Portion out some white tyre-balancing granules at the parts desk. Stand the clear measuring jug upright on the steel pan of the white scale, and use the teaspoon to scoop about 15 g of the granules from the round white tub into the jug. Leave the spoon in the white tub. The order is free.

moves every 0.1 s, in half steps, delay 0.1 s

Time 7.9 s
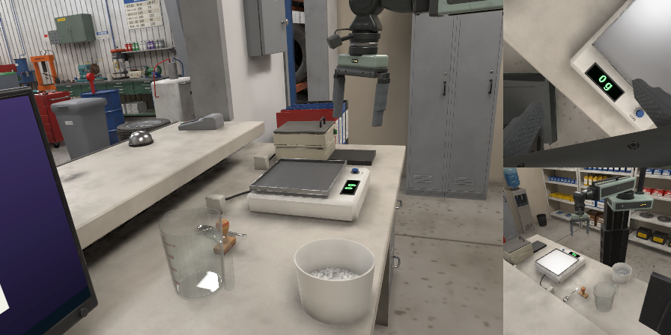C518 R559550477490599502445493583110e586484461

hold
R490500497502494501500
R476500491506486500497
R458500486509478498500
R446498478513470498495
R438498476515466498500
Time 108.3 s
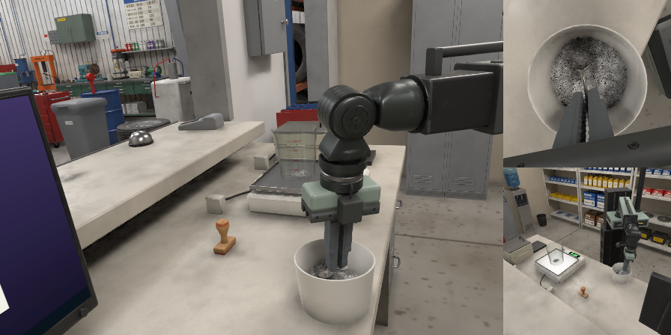C518 R527592390495598519598501521007e555526381

R508450473561500511500
R509436467561500513500
R511426468559500513500
R513422470555500512500
R510430478545500511500
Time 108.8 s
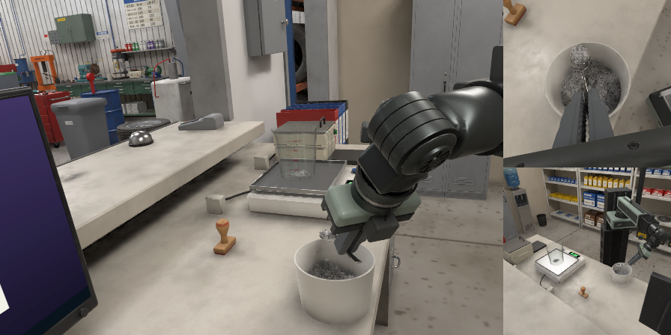C518 R530576382486574565598500521007e562526348

R506442487533500507500
R504466495520500504500
hold
R499498502
hold
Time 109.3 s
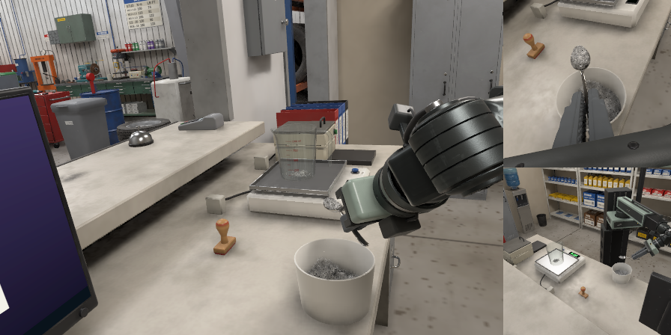C518 R530568380484563576598500521007e564526340

hold
hold
hold
hold
hold
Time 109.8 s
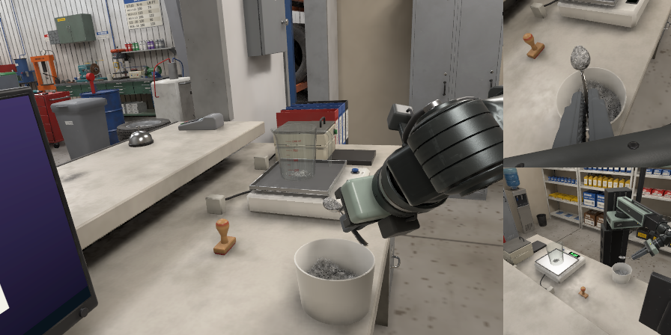C518 R530568380484563576598500521007e563526340

R500496500
R500488500e500490500
R500476500e500476500
R500464500e500462500
R500454500e501458498
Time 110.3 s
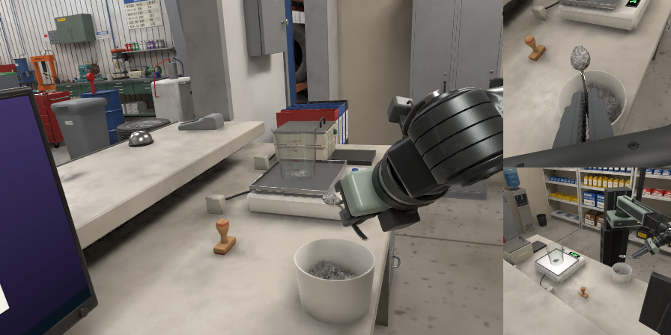C518 R530565380484563576598500521007e563524340

R500444500e501454496
R500438500e500454494
R500444500e501454496
R500446500e501454498
R502448501e500454500
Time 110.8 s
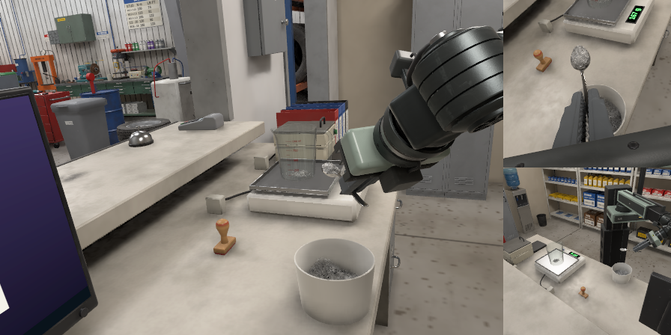C518 R530552380483561577598500521007e563512340

R502448501e500454500
R500446500e501454498
R500448500e498454499
R500448500e498454499
R500448500e498454499
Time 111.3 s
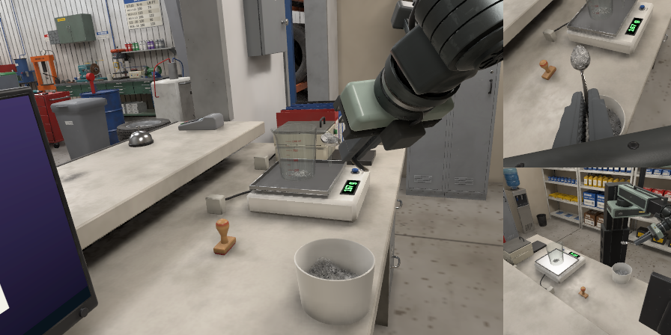C518 R530539380483561577598500521007e563499340

R500448500e498454499
R500448500e498454499
R500448500e500454500
R500448500e498454499
R500450500e500454500
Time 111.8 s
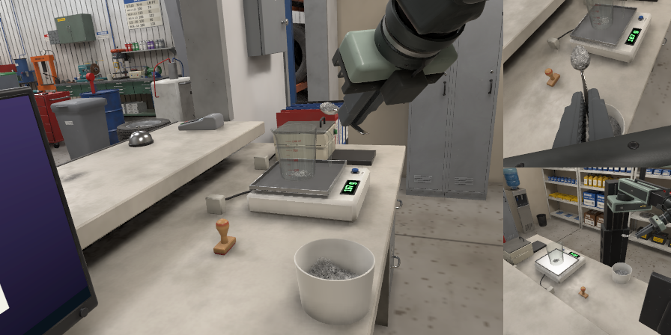C518 R530526380483561577598500521007e563484340

R499456502e499454504
R499466502e499460504
R500478500e499476502
hold
hold
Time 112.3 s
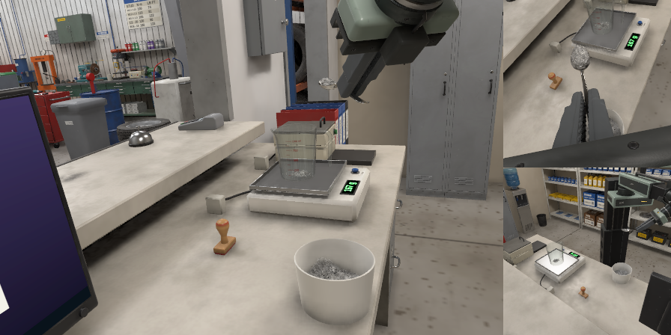C518 R530518380484563576598500521007e563476340

hold
hold
R493500525500506500500
R483502551500512500500
R477502573500516500500
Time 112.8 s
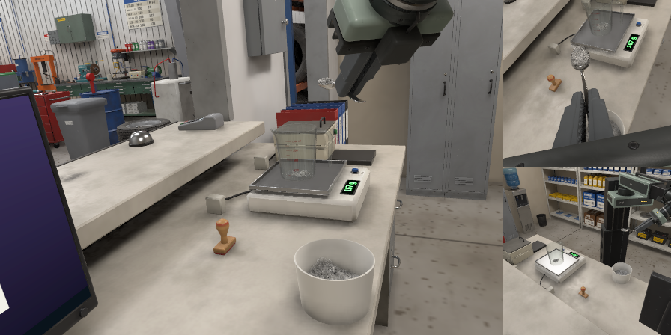C518 R529519385487563577599500517007e560476344

R476500583500516500500
R477500589499516502500
R477500595499518502500
R475500601500518500500
R476500605500518500500
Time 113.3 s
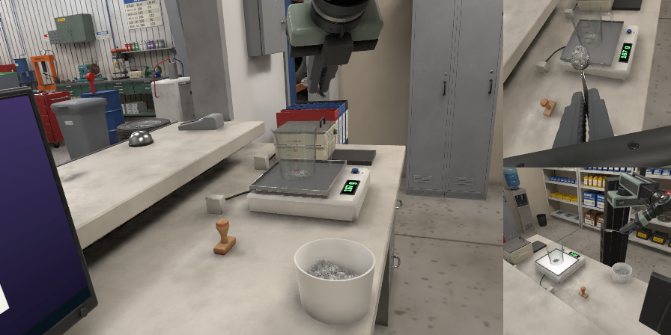C518 R522519409499564577600500501007e547476364

R479500608500518500500
R483500612500518500500
R485500610500518500500
R486498608502518501500
R488498607502516501500
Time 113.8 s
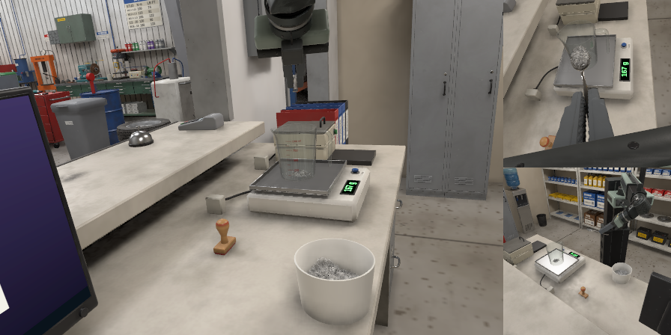C518 R518520435511565576599500486007e537476384

R491500605502516501500
R493500604500514500500
R494500602500514500500
R497498599499512502500
R499500598499512502500
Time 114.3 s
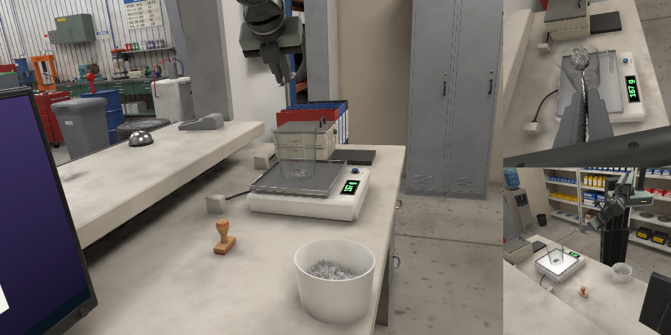C518 R516520462521565573596500472007e527476409

R502502596499512502500
R502508594496512501500
R505522591488510505500
R509536584481510509500
R508546565474508511500
